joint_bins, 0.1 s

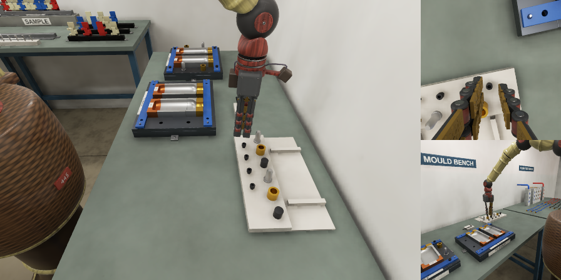R joints -14 33 30 73 0 45 -163, 673 161 92, -2 0 -100, 5 100 0, 24. Torso joints 319. Camera 629 -334 481, -7 74 -67, 100 9 -1

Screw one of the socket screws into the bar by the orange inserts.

129 129 128 127 129 128 125 46 128
